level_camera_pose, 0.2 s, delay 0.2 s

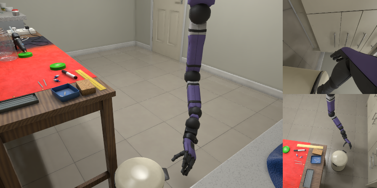R 188 789 716, -68 64 -36, 35 -15 -92, 93, tips 15 -10 122, 21 103 119, 4 105 123, -13 105 119, -28 102 98. Camera 1187, 0 47 88, 100 0 0
R547697429432564464535485408093t500500500i500500500m500500500r500500500l500500500

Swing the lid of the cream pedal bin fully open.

R546704423432564463536485408093
